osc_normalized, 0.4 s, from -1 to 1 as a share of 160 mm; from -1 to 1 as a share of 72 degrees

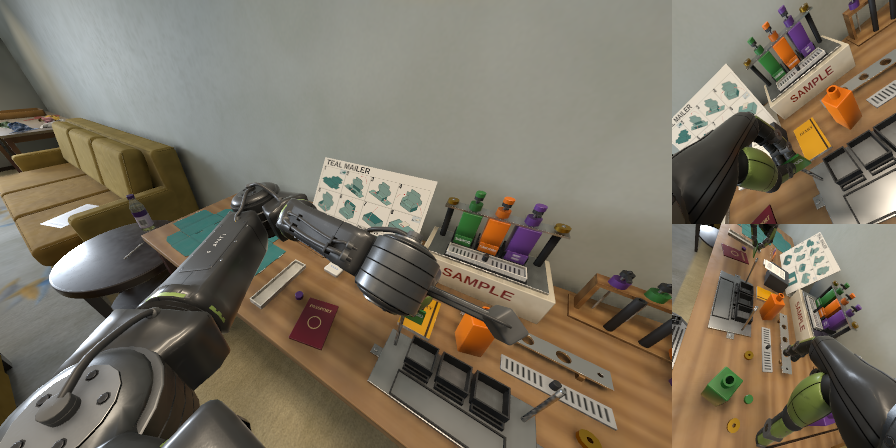R 392 -401 240, 0 0 -100, 47 88 0, 96, tips 15 -12 123, 23 106 124, 6 106 125, -10 40 66, -21 39 60. L 381 67 192, 9 0 -100, -100 2 -9, 0, tips 15 -39 124, 24 -53 125, 6 -53 125, -10 -42 56, -22 -41 51. Base. Head 34 35. Camera 95 47 545, 68 46 -57, 56 -83 0

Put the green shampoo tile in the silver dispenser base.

[0.000, 0.000, 0.000, 0.000, 0.000, 0.000, -1.00, 0.000, 0.000, 0.000, 0.000, 0.000, 0.000, 0.000, 0.000, 0.000, 0.000, 0.000, 0.000, 0.000, 0.000, 0.000, -0.100, -0.228, -0.516, 0.000, 0.001, 0.005, 0.99, 0.000, 0.000, 0.000, 0.000, 0.000, 0.000, 0.000, 0.000, 0.000, 0.000, 0.000, 0.000, 0.000, 0.000, 0.000, 0.000, 0.000, 0.000, 0.000, 0.000]
